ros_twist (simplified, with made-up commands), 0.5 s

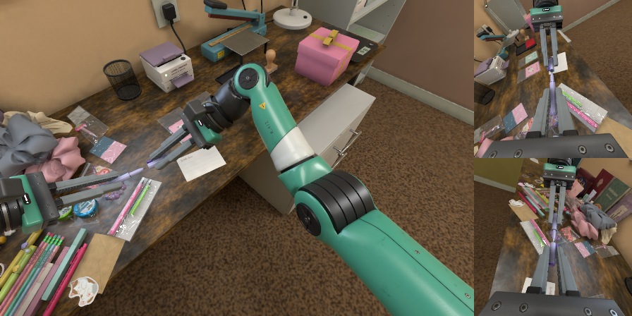R 568 -46 82, 18 82 -54, 95 0 32, 13. L 568 49 83, 18 -82 -55, -95 0 -32, 11. Base. Camera 260 -39 466, 48 -31 -82, -54 -84 0

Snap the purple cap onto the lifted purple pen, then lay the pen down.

right_twist: {linear: {x: 0.002, y: 0.034, z: 0.000}, angular: {x: 0.00, y: 0.00, z: 0.00}}
right_gripper: {position: 0.000}
left_twist: {linear: {x: 0.000, y: 0.000, z: 0.000}, angular: {x: 0.00, y: 0.00, z: 0.00}}
left_gripper: {position: 0.000}
cmd_vel: {linear: {x: 0.000, y: 0.000}, angular: {z: 0.000}}
